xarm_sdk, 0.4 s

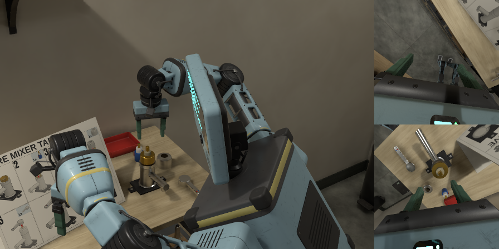R 490 -228 199, 0 0 -100, 83 56 0, 68. L 484 287 257, 0 0 -100, 0 -100 0, 110. Base. Camera -88 1168 1157, 26 -81 -52, -94 -33 4
right.set_servo_cartesian([490.2, -227.6, 198.8, -179.8, 0.2, 124.0])
right.set_gripper_position(525)
left.set_servo_cartesian([483.8, 286.6, 257.2, -180.0, 0.0, 0.0])
left.set_gripper_position(850)
base.move(0.0, 0.0, 0.0)

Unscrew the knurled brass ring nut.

right.set_servo_cartesian([492.2, -201.9, 154.2, -179.8, 0.3, 93.0])
left.set_servo_cartesian([484.0, 286.2, 257.6, -180.0, 0.0, 0.0])
base.move(-0.2, 0.0, 0.0)
